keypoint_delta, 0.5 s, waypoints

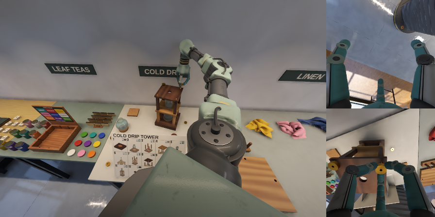R 134 417 707, -1 100 0, 63 1 -78, 22, tips 0 -17 146, 16 10 146, -17 10 146. L -355 324 -495, 0 100 0, 55 0 84, 142, tips 0 82 147, 71 -41 147, -71 -41 147. Base. Head -57 43. Camera 775, 0 69 73, 100 0 0

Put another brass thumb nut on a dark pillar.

R498513500511499490492499513t500507497i491496496m510494495 B500500500
